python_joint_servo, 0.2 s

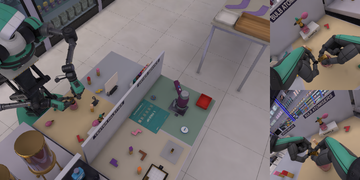R joints 64 51 -68 101 54 -14 95, 609 -47 101, 15 94 -31, 99 -17 -2, 1, tips 15 36 124, 16 59 125, 7 45 63, -10 41 56, -22 41 51. L joints 104 19 -95 74 79 -66 52, 614 -10 89, -19 -8 -98, -97 15 17, 0, tips 17 -35 106, 19 -56 107, 6 -45 63, -10 -43 56, -22 -42 51. Torso joints 222. Base. Camera 1459 -640 1397, -32 54 -78, 84 54 3
right.servo_j([1.120, 0.896, -1.190, 1.760, 0.937, -0.238, 1.659])
right.gripper.move(0.001)
right.move_thumb(0.015, 0.036, 0.124)
right.move_index(0.016, 0.059, 0.125)
right.move_middle(0.007, 0.045, 0.063)
right.move_ring(-0.010, 0.041, 0.056)
right.move_little(-0.022, 0.041, 0.051)
left.servo_j([1.821, 0.327, -1.665, 1.290, 1.380, -1.153, 0.913])
left.gripper.move(0.000)
left.move_thumb(0.017, -0.035, 0.106)
left.move_index(0.019, -0.056, 0.107)
left.move_middle(0.006, -0.045, 0.063)
left.move_ring(-0.010, -0.043, 0.056)
left.move_little(-0.022, -0.042, 0.051)
torso.move(0.222)
base.move(0.000, 0.000, 0.000)

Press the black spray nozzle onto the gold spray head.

right.servo_j([1.119, 0.891, -1.189, 1.758, 0.934, -0.239, 1.660])
right.gripper.move(0.000)
right.move_thumb(0.020, 0.073, 0.103)
right.move_index(0.023, 0.024, 0.104)
right.move_ring(-0.010, 0.043, 0.056)
right.move_little(-0.021, 0.041, 0.051)
left.servo_j([1.818, 0.320, -1.666, 1.282, 1.379, -1.151, 0.911])
left.move_thumb(0.021, -0.052, 0.096)
left.move_index(0.023, -0.039, 0.096)
left.move_middle(0.006, -0.045, 0.064)
